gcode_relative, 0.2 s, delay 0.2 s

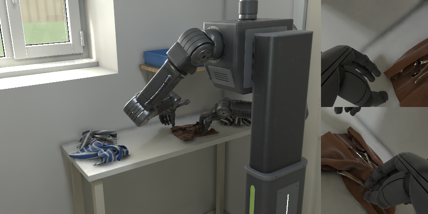R 403 -95 828, 24 -4 -97, 97 1 24, 2, tips 13 32 104, 20 47 105, 5 47 106, -8 34 55, -18 33 49. L 496 32 861, 6 -22 -97, -98 17 -10, 25, tips 12 -20 105, 18 -58 105, 4 -58 106, -11 -59 102, -23 -60 92. Base. Camera -828 902 1420, 82 -50 -29, -53 -85 -3

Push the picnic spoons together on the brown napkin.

T1 G91 G1 X0.5 Y0.0 Z-3.7 A0.1 B-0.2 C0.0 S2.3
T2 G91 G1 X0.0 Y0.0 Z0.0 A0.0 B0.0 C0.0 S25.4
